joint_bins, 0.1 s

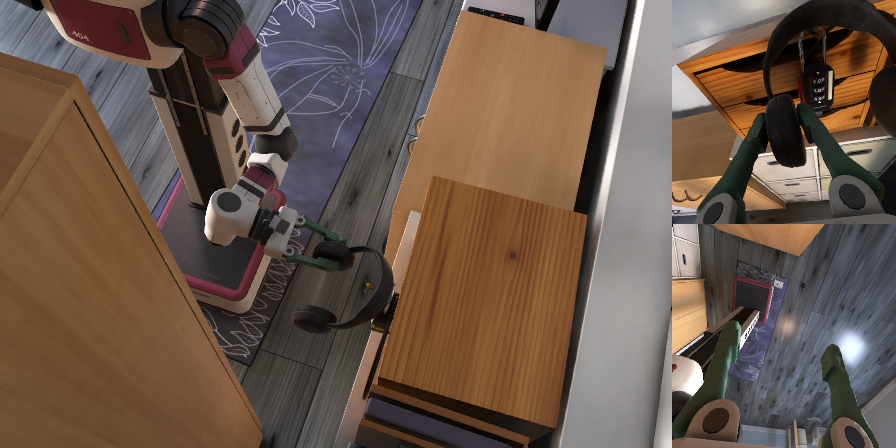R joints 13 134 119 -45 82 -155, 271 -287 432, 0 0 -100, 0 -100 0, 100. L joints 4 25 104 -53 -103 -103, 328 532 241, -4 97 -24, 100 4 1, 32. Torso joints 931. Camera 791 679 1374, -41 -13 -90, -32 95 1

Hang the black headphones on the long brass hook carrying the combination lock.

128 128 128 128 128 128 255 125 126 115 116 138 141 0 128
